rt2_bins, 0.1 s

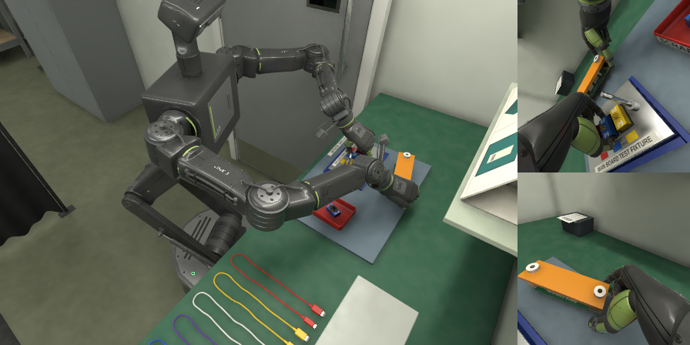R 660 -9 45, 5 47 -88, 99 -10 0, 45, tips 15 5 124, 15 88 126, 6 44 74, -10 40 66, -22 39 59. L 527 122 46, 8 25 -96, -94 33 1, 23, tips 14 -20 124, 14 -71 125, 6 -45 63, -10 -43 56, -22 -42 51. Base. Camera 490 -731 804, -25 65 -72, 95 32 -4

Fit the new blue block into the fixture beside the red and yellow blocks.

0 128 128 128 128 128 128 134 128 128 128 128 128 128 128 128 128 128 128 128 128 128 128 128 128 129 128 128 128 183 128 130 128 128 126 128 128 128 128 128 128 128 128 128 128 128 128 128
